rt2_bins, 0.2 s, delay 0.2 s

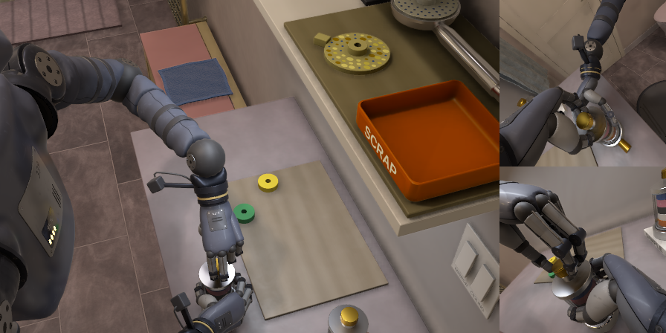R 354 111 81, -15 90 -42, 99 16 0, 59, tips 15 8 124, 21 81 125, 5 83 125, -12 84 121, -27 81 110. L 351 109 154, -1 1 -100, -15 99 1, 36, tips 15 -21 124, 23 -72 125, 6 -73 125, -10 -40 62, -22 -39 56. Camera 379 -590 1140, 5 70 -72, 100 -9 -2

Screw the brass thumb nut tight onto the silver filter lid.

0 128 128 128 128 128 128 138 128 128 128 128 128 128 128 128 128 128 128 128 128 128 128 128 128 128 128 128 212 159 128 128 128 128 128 128 128 128 128 128 128 129 128 128 129
